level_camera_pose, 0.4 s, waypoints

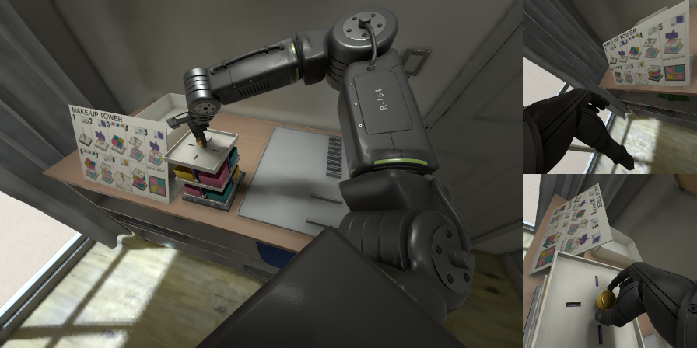R -188 339 432, 1 100 -1, -61 1 80, 24, tips 12 14 105, 13 65 105, 5 37 55, -8 35 48, -19 35 44. L -485 277 115, 0 100 0, 61 0 -79, 81, tips 13 10 103, 18 -89 104, 3 -90 105, -11 -90 102, -24 -88 86. Base. Head -38 49. Camera 583, 0 76 66, 100 0 0
R453585358501600499439501580024t500500500i500500500m500500500r500500500l500500500 L379569279500600500561500421081t500500500i500500500m500500500r500500500l500500500 B500500500 E500500

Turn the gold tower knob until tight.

R453585358500600500400500500025t501500500m500499507r500499505l501498504
